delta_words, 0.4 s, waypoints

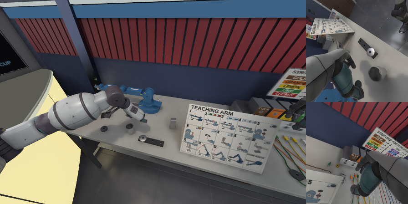R 663 370 317, 0 100 -1, 55 1 84, 54, tips 21 21 153, 30 95 154, 5 96 154. L -113 524 468, -12 87 48, -94 -26 24, 31, tips 24 -23 135, 24 -93 137, 9 -54 93. Base. Head 3 39. Camera 1482, 0 63 78, 100 0 0

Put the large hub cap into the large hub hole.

R right 0 open 1t500500500m500500500 L right 45 down 22 near 65 tipnear 19 ccw 12 tipright 8 open 1t500500500i500500500m500500500 B500500500
